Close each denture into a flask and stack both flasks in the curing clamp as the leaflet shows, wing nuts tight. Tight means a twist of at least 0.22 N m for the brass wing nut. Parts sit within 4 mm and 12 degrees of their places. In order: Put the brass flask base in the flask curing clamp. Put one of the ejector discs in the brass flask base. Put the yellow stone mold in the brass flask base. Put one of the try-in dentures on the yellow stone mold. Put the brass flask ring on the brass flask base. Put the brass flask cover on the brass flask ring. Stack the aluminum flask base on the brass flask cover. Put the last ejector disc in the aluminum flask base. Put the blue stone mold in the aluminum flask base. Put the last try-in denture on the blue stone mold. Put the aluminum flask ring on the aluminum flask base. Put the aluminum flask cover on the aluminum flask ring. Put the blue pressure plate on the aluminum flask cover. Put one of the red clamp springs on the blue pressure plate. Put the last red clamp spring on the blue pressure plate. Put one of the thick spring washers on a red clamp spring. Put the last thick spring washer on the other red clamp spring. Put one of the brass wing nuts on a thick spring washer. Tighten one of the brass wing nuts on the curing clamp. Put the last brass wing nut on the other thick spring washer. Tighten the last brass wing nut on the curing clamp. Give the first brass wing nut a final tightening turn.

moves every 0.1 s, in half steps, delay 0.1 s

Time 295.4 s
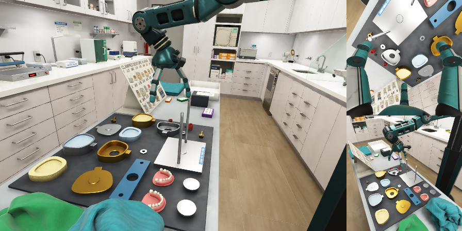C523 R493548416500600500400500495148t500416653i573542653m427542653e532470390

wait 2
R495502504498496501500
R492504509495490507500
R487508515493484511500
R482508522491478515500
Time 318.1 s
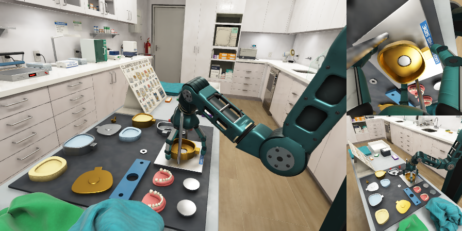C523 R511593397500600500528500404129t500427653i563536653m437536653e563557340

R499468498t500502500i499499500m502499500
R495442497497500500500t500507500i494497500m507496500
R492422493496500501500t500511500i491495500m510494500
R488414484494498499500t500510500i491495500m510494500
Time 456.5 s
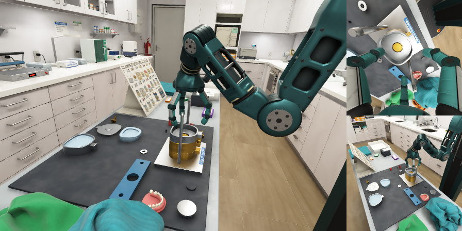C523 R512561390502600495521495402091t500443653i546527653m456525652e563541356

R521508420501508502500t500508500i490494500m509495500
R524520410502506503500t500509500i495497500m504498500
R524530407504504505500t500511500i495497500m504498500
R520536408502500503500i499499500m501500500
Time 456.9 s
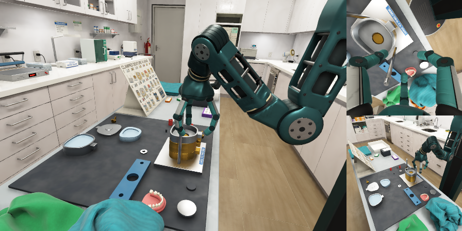C523 R516563373500600498516498401070t500452653i537521653m465520652e570543351

R509538411500496503500t500508498i487492497m512493497
R496544411500490500500t500502500i498499500m501499500
R485548410500484497500t500505499i494497499m505497499
R478552413500482497500t500502501i504502501m495503502
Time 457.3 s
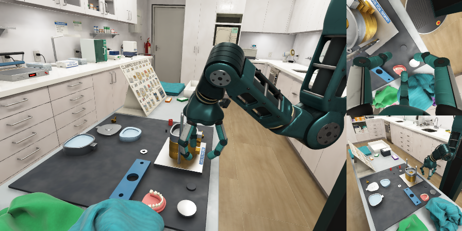C523 R517571355498600500521500402055t500460652i530517652m471517651e579544348

R473552417499482498500m497502501
R477550432499484498500
R482544448499488498500
R488536469497490500500
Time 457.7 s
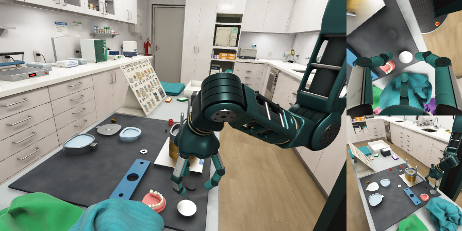C523 R513582339500600501532501405058t500462653i532519653m468519653e577544346

R493526485
R499514496498496501500
hold
R500500500
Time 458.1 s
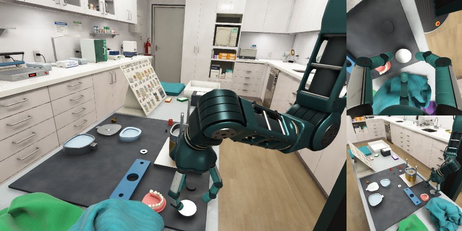C523 R512587336500600500536500407058t500462653i533519653m467519653e576544346

hold
hold
R497510500
R496520498
R496530498
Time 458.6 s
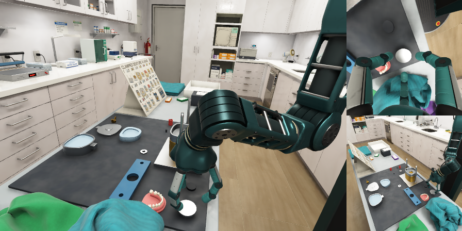C523 R511587336500600500536500407058t500462653i533519653m467519653e576544346

R496534498
R500532500
R500526500t500503500i497499500m503498500
R500518500t500506500i496497500m505497500
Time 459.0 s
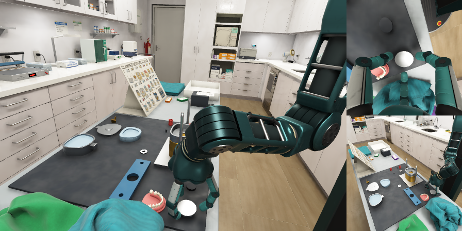C523 R511594335500600500536500407058t500462653i533519653m467519653e577544346

R500512500
Rt500506500i496497500m505497500
Rt500506500i496497500m505497500
Rt500500499i496497500
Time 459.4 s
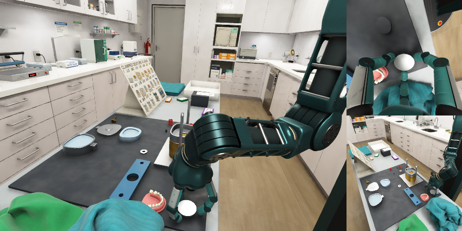C523 R511597335500600500536500407048t500468653i529516653m472516653e577544346

Rt500501500i499499500m501499500
Rt500514495i484491493m516491493
Rt500527489i470483483m530483483
Rt500534482i461477472m539477472
Rm538478473
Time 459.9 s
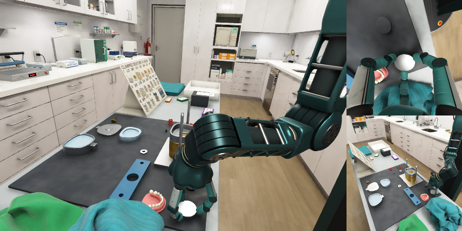C523 R511597335500600500536500407041t500472652i526515652m476514652e577544346

Ri461478474
Rt500531483
R500498500
R500486503502502499500
R502470506500502497500
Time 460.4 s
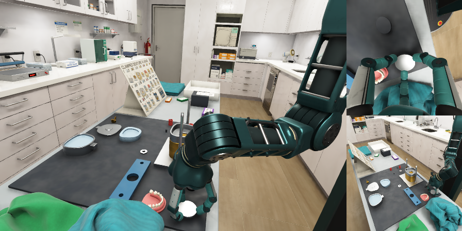C523 R511597335500600500536500407040t500473652i526515652m476514652e577544346

R508450519499504496500
R515434532
R521424550500502497500
R525422561499502496500
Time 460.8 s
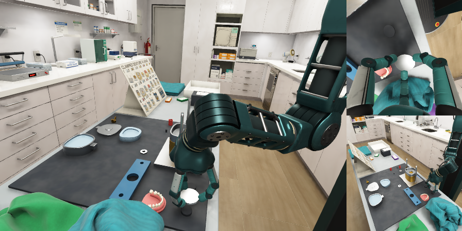C523 R512587339502600500534499406040t500473652i526515652m476514652e577544346

R527426570498500497500
R527430573
R525434577498498501500
R520436581498496501500
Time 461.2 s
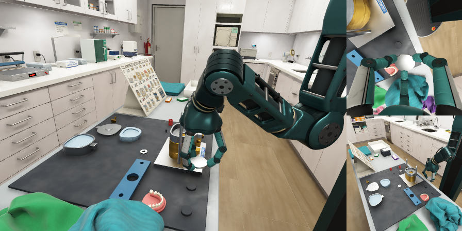C523 R518572353503600498534497406040t500473652i526515652m476514652e579544348

R515440584500496503500
R511444588500496503500
R503448592500498503500
R495454591500500503500
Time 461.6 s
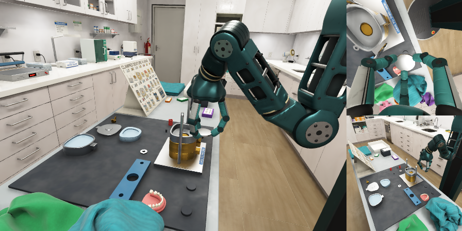C523 R521559370501600496536496407040t500473652i526515652m476514652e576544349

R490466581500504503500
R486478570498506501500
R482492558499508498500
R477502546500510497500
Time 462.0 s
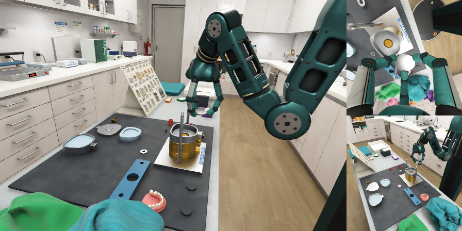C523 R520551387499600495535495406040t500473652i526515652m476514652e566542356

R472518535501512494500
R467532526501512492500
R468546518503512490500t500530484i461478473m538480473
R474552513503512490500m538480473
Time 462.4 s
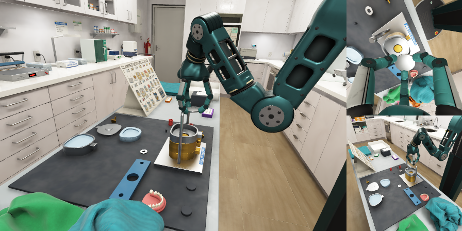C523 R514555395503600494527493404040t500473652i526515652m476514652e560540360

R485544507502510493500m538480473
R494528502502508496500m538480474
R500514500m538480474
Rm538480474
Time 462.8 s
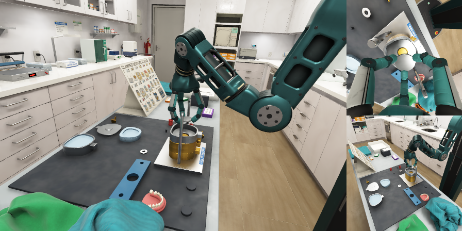C523 R510564397509599494519493402040t500473652i526515652m476514652e560540359

Rm538480473
Rm538480473
Rm538480473
Rm538480473
Rm538480473
R498502501m538480473
R500506503502500499500m538480473
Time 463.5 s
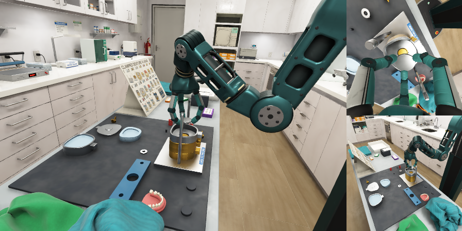C523 R511564397509599495519493402040t500473652i526515652m476514652e560540359

R500510503m538480473
R500510500m538480473
R500510500m538480473
R500510500m538481473
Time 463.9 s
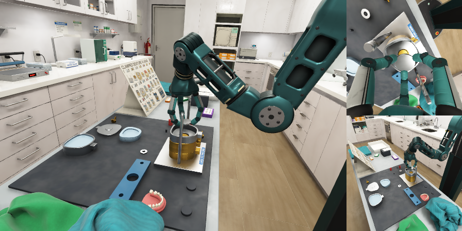C523 R510566398509599495519494402040t500473652i526515652m476514652e560540359

R500510500m538481473
R500510500m538481473
R500510500m538481474
R500510500m538481474
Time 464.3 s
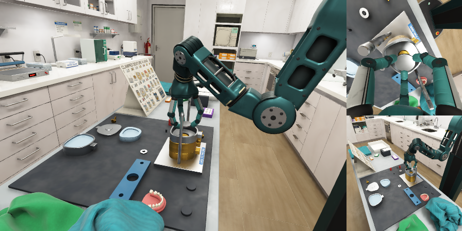C523 R510569398509599495519494402040t500473652i526515652m476514652e561541358

R500510500m538481474
R500510500m538481473
R500510500m538481473
R500510500m538481473
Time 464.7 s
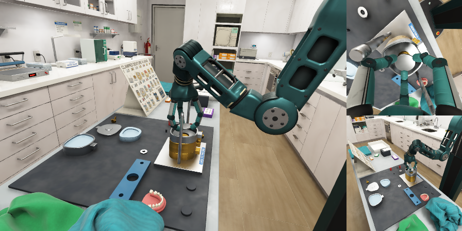C523 R510571398509599495519494402040t500473652i526515652m476514652e562541358

R500510500m538481474
R500510500m538481474
R502510499m538481474
R500510500m538481473
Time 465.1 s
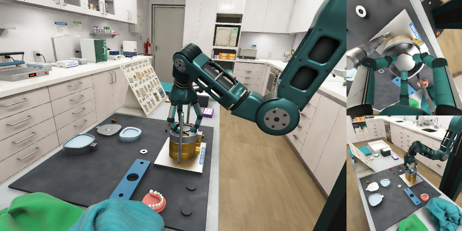C523 R510573398509599495519494402040t500473652i526515652m476514652e563541358

R500510500m538481473
R500508500m538481474
R500506500m538481474
R500502500m539481474
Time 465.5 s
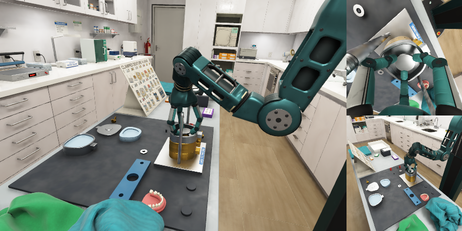C523 R510575398509599495519494402040t500473652i526515652m476514652e564542357

Rm538481473
Rm539482473
Rt500524489i469482482m531485482
Rt500508497i488493496m511495496
Rt500499500i500500501m500500501
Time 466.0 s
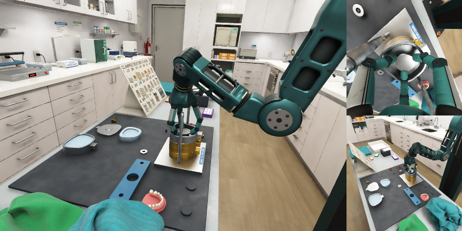C523 R510576398509599495519494402040t500473652i526515652m476514652e564542357

Rt500499500i501501500m499501500
Rt500499500i501501500m499501500
Rt500499499i502501499m498501499
hold
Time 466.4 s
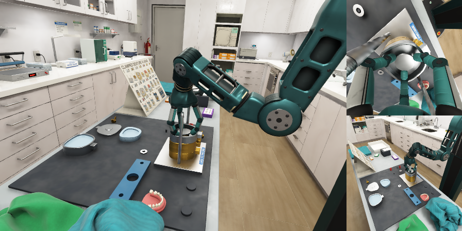C523 R510575398509599495519494402044t500470652i528516653m475515652e564542357

hold
Ri502501500
R500496500m497501500
R500488500t500497501i505503501m494504501
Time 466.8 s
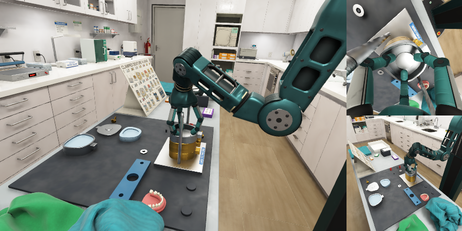C523 R510575398509599495519494402045t500469651i528516652m475515651e564542357

R500478500t500493501i508504501m491505501
R500470500t500492501i505503501m493504501
R500470500i502501500m496502500
R500476500
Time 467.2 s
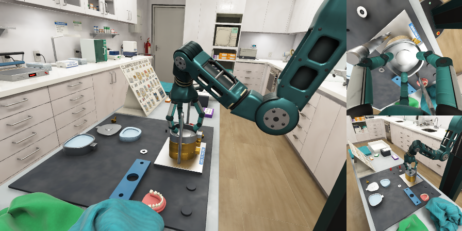C523 R510570398509600496519494402061t500462652i535520653m466519652e563541358

R500486500
hold
hold
hold
R496488495
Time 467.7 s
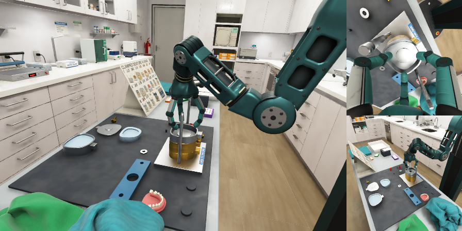C523 R510568398509599496519494402062t500461652i534520652m466520652e561541358

R493474488500498500500t500497500i502501500m497501500
R485456468500494503500t500491500i507504500m493504500
R479446450501488504500t500486500i512507500m488507500
R476446443501480504500t500485500i514508500m486508500
